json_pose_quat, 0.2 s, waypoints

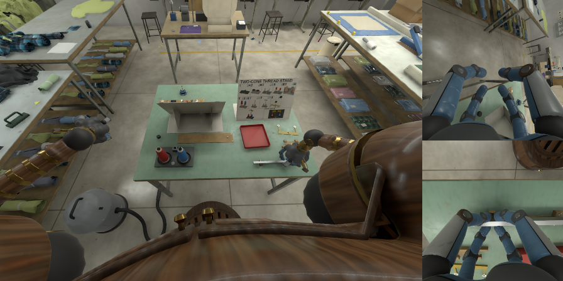R 354 -558 28, 0 0 -100, 82 57 0, 18, tips 0 -18 178, 19 0 178, -1 20 178, -21 1 178. L 662 481 268, 73 30 -61, 44 47 77, 44, tips 0 32 179, 32 0 178, 0 -32 179, -32 0 179. Base. Head -11 58. Camera 101 -14 867, 51 -10 -85, -20 -98 0
{"right": {"position": [0.354, -0.558, 0.028], "rotation": [0.003, 0.465, 0.885, 0.000], "gripper": 0.018, "thumb": [0.000, -0.018, 0.178], "index": [0.019, 0.000, 0.178], "middle": [-0.001, 0.020, 0.178], "ring": [-0.021, 0.001, 0.178]}, "left": {"position": [0.662, 0.481, 0.268], "rotation": [0.292, 0.396, 0.804, 0.332], "gripper": 0.044, "thumb": [0.000, 0.032, 0.179], "index": [0.032, 0.000, 0.178], "middle": [0.000, -0.032, 0.179], "ring": [-0.032, 0.000, 0.179]}, "base": [0.000, 0.000, 0.000], "head": [-0.200, 1.020]}

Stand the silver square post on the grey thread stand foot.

{"right": {"position": [0.356, -0.552, 0.043], "rotation": [0.000, 0.479, 0.878, 0.008], "gripper": 0.000, "thumb": [0.000, -0.006, 0.171], "index": [-0.001, 0.000, 0.167], "middle": [0.001, 0.002, 0.168], "ring": [-0.002, -0.001, 0.167]}, "left": {"rotation": [0.293, 0.396, 0.805, 0.331]}, "head": [-0.201, 1.020]}
